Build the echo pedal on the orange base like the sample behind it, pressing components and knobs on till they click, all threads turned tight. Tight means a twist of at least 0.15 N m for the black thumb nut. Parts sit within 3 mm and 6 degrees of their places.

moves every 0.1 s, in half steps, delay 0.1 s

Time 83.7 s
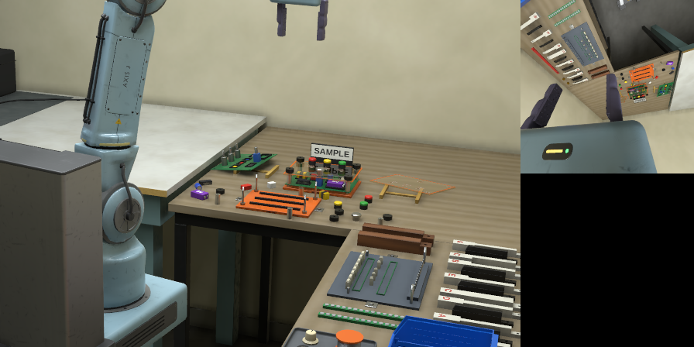C517 R517563686501600501411500546072e448539644

B559511490
B556511491
B552510491
B550510492
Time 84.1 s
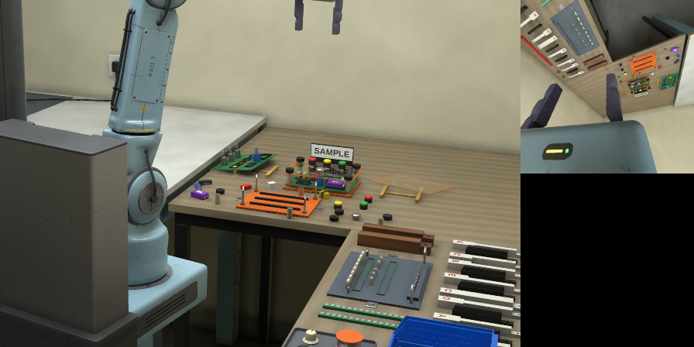C517 R527563708501600501412500548072e457539670

B546510492
B541509493
B536508494
B532507495
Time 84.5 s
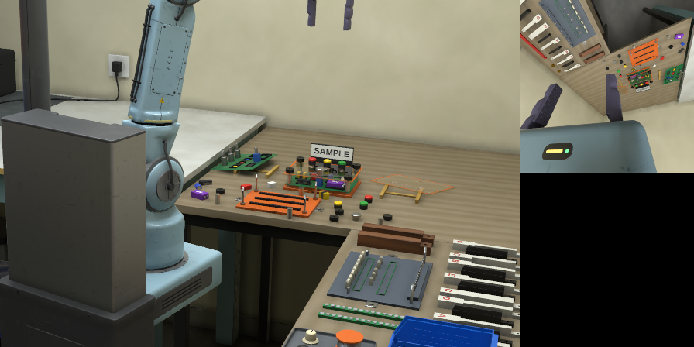C517 R534563725501600501414500550072e464539689

B528506495
B523506496
B515504497
hold
